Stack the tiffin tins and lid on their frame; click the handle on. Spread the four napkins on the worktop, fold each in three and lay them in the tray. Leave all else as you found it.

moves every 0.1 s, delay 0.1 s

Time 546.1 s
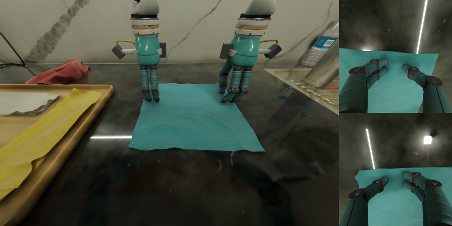C542 R540548319500600499501499400029t500477645i512523646m488523646e597473274 L485549321501600499499501600030t500523645i512477646m488477646e427464284 E500542

Lt500501501
hold
Ri500500501
Rt500499501
Lt500502501
Rm500501501
R500503499t500504500i500495500m500496500 L500504499t500495500i500505500m500504500
R500503498t500505500 L500504498
R500503497i500495500m500495500 L500503497i500505500
R501502497t500505500i500495500m500495500 L500503495t500494499i500505500m500504500
R501502497t500504500i500496500m500496500 L499503495i500505500m500504500
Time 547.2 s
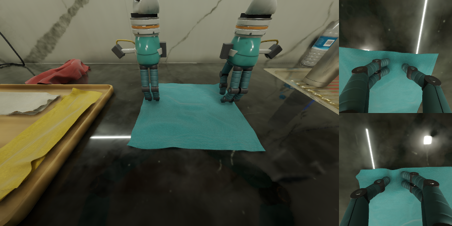C542 R540548318500600499501499400021t500480645i512519646m488519646e598473274 L485549321501600499499501600024t500522646i512481646m488480646e426463284 E500542

R501502497t500504500i500496500m500495500 L499502496t500495500i500504500m500504500
R500503497t500504500i500496500m500496500 L499502497t500496500i500504500m500504500
R500503497t500504500i500496500m500496500 L500503497t500496500i500504500m500504500
R501503497t500504500i500496500m500496500 L500503496t500495500i500504500m500504500
R501503497t500504500i500496500m500496500 L500503495t500495500i500504500m500504500
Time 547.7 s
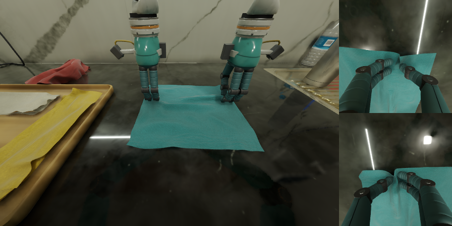C542 R540548317500600499501499400009t500486645i512512646m488513646e598473274 L485549320501600499499501600013t500517645i512488646m488485646e426463283 E500542

R501503497t500504501i500496501m500496501 L499504496t500495500i500504500m500504500
R501503497t500503501i500496501m500496501 L499504496t500495500i500504500m500504500
R501504497t500504500i500496500m500496500 L500504496t500494499i500504500m500504500
R501504496499500499500t500506500i500495500m500495500 L500504495i500504500m500504500
Ri500494500m500494500 Lt500495500i500504500m500504500
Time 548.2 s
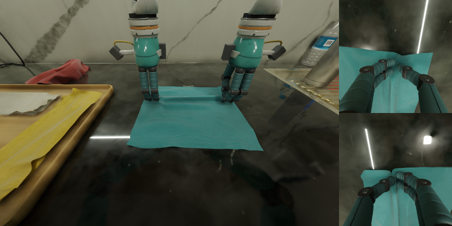C542 R540548316500600499501499400000t500490646i512508647m488507647e599473273 L485549318501600499499501600002t500511646i512493646m488491646e425463283 E500542

Rt500502499 Lt500495500i500504500m500504500
Rt500507497i500495498m500495498 Li500504500m500505500
R501504498t500517492i500488494m500489494 Lt500494499i500505500m500505500
Rt500525487i500483491m500484491 Lt500495499m500505500
Rt500527486i500481490m500481490 Lt500490495i500507496m500506497
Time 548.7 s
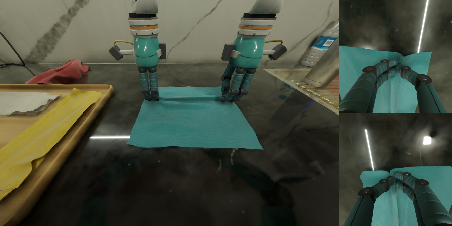C542 R540548315500600499501499400000t500489647i512506648m488505648e599473274 L485549318501600499499501600000t500509647i512496647m488496647e425462283 E500542

Lt500481490i500514493m500512493
Lt500475486i500519490m500516491
hold
Lt500482490
Li500514493
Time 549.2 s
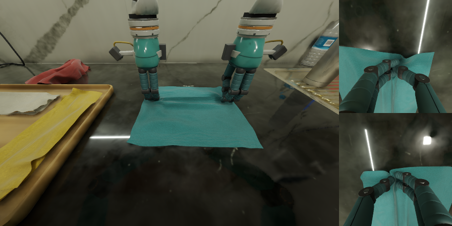C542 R540548315500600499501499400000t500490647i512506647m488506647e599473273 L485549317501600499500501600000t500501644i512500645m488502644e425463283 E500542

hold
hold
R501500498 L499500499
R501496497 L499496497
R500490497500500500500 L499491496501500500500i500515492
R500485495 L499486494
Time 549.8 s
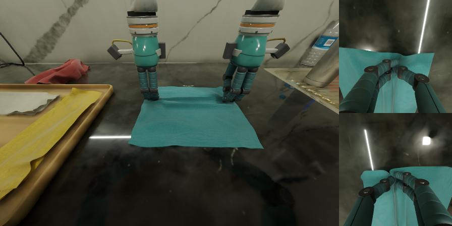C542 R540546314501600499501499400000t500490647i512506648m488506648e600472273 L485548316500600499499501600000t500501644i512500646m488502644e424462283 E500542

R500482492 L499483491500501501500
R500481490 L500481489
R500481489500500501500 L500480488500500500500
R500481488 L500481487t500504502i500496501m500495502
R500481487 L500481487
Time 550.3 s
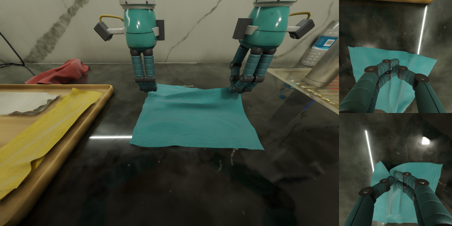C542 R540537310500600499501499400000t500490647i512506647m488506648e603467271 L485538312500600500500500600000t500501644i512500646m488501644e421455282 E500542

R500481487 L500482487
R500484489 L499484489t500502500m500497501
R500487491 L499487491m500497501
R500491493 L500490493
R500493496 L500493495
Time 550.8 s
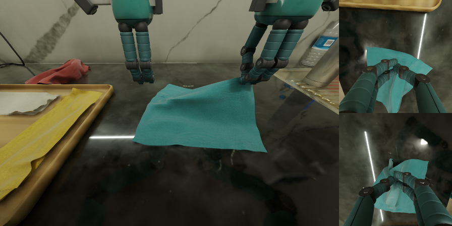C542 R540526303500600499501499400000t500490647i512506647m488506648e606462269 L485528305500600500500500600000t500504644i512497647m488499645e418448280 E500542

L500497498t500501500m500497501
hold
R500501500 Lt500502500i500500499
hold
Lt500501500
Lt500501500
R500501500 L500502499
